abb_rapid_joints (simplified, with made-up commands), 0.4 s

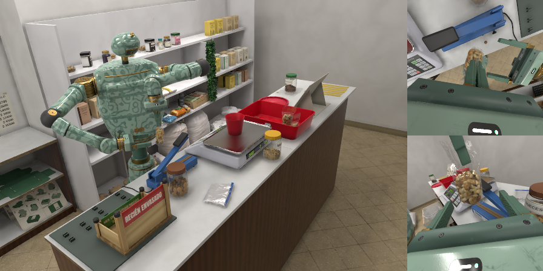R joints 81 42 -120 107 38 36 9, 389 -2 207, 10 99 -4, 100 -10 1, 100. L joints 109 26 -99 113 126 -98 111, 390 65 283, 14 -1 -99, -9 -100 0, 2. Torso joints 531. Base. Camera 1876 -258 942, -84 32 -44, 38 92 -5
T_ROB_R: MoveAbsJ [81.3,41.7,-119.6,106.9,38.2,36.3,8.9], v10, fine, tool0;
T_ROB_R: g_MoveTo 99.6;
T_ROB_L: MoveAbsJ [108.9,25.8,-98.7,113.3,126.2,-98.1,111.2], v10, fine, tool0;
T_ROB_L: g_MoveTo 1.8;
Set_torso [530.6];
Set_base [0.0,0.0,0.0];

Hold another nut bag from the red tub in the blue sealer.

T_ROB_L: MoveAbsJ [108.8,25.9,-98.6,113.3,126.2,-98.1,111.0], v10, fine, tool0;
T_ROB_L: g_MoveTo 0.1;
Set_base [0.1,-0.2,0.0];
